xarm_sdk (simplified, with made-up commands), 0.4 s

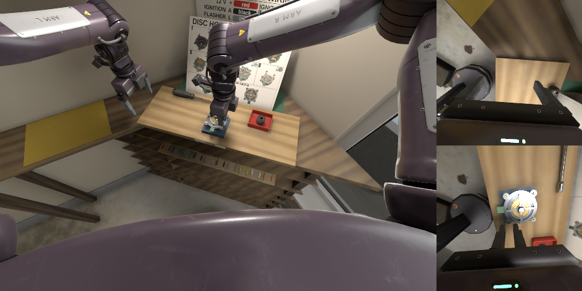R 507 -55 106, 0 0 -100, 90 -43 0, 16. L 625 248 114, 0 0 -100, 92 -40 0, 110. Base. Camera 124 -5 590, 50 -5 -86, -9 -100 0
right.set_servo_cartesian([507.1, -55.1, 106.2, 180.0, -0.1, 64.5])
right.set_gripper_position(125)
left.set_servo_cartesian([625.1, 247.5, 113.9, 179.9, -0.1, 66.4])
left.set_gripper_position(850)
base.move(0.0, 0.0, 0.0)

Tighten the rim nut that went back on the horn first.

right.set_servo_cartesian([506.8, -54.6, 99.4, 180.0, 0.0, 64.8])
left.set_servo_cartesian([625.3, 247.7, 113.8, 179.9, -0.1, 66.4])
